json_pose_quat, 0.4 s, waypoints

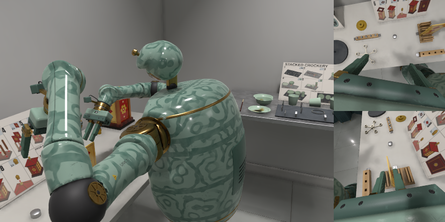R 477 45 182, 1 72 -69, 100 0 1, 22. L 306 374 329, 43 0 -90, -32 -93 -15, 110. Base. Camera -250 817 649, 41 -85 -33, -90 -43 -2
{"right": {"position": [0.477, 0.045, 0.182], "rotation": [0.274, -0.650, -0.652, -0.279], "gripper": 0.022}, "left": {"position": [0.306, 0.374, 0.329], "rotation": [0.040, -0.959, 0.178, -0.219], "gripper": 0.110}, "base": [0.000, 0.000, 0.000]}

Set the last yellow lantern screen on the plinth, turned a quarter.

{"right": {"position": [0.476, 0.076, 0.136], "rotation": [0.275, -0.649, -0.653, -0.278]}}
